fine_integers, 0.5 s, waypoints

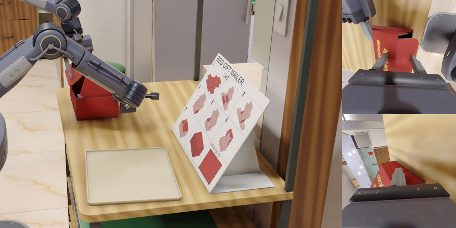R 585 -7 56, -1 91 -42, 0 -42 -91, 0. L 445 21 152, 17 0 -99, -99 -1 -17, 67. Base. Camera 257 -1865 816, 24 88 -40, 97 -25 3
58533,-682,5608,-20080,-20,115,0,44545,2101,15231,-21448,21275,-1811,6658,0,0,0

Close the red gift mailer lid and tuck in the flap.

56903,865,5659,-20076,-12,56,0,46522,2131,13006,-21599,21437,-1533,6622,-11,6,2
